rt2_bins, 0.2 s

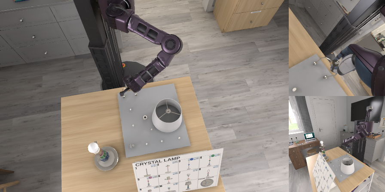R 126 -366 142, 0 0 -100, -56 83 0, 9, tips 13 24 104, 14 54 105, 6 37 56, -8 33 51, -18 33 46. Base. Camera 324 -924 1248, -8 42 -91, 99 12 -3

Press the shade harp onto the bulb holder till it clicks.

0 127 128 128 128 128 128 255 128 128 128 128 128 128 128 128 126 128 128 127 128 129 127 128 128 128
